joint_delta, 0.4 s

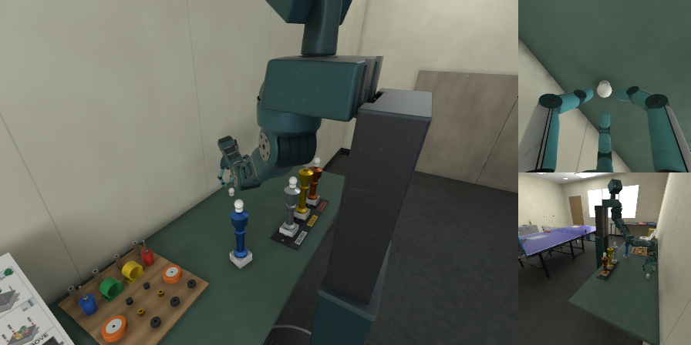R joints 36 45 58 -16 -66 -155, 544 -369 73, 0 0 -100, -52 86 0, 41, tips 0 -29 153, 24 14 152, -25 15 153. Torso joints 666. Base. Camera -135 461 697, 47 -75 -47, -85 -53 1

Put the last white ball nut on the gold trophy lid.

R501498484502519506499t500500500i501500500m500500500
